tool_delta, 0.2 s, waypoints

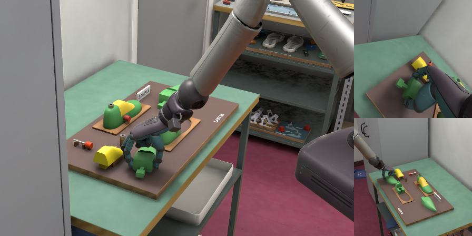R -45 738 1132, -1 100 0, -99 -1 16, 50, tips 15 15 124, 24 79 125, 7 81 125, -10 40 61, -21 40 55. Camera 784, 3 47 88, 100 -6 0

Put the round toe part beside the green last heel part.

R482497456500499505485t502535491i498483497m499481495r500501498l500500499
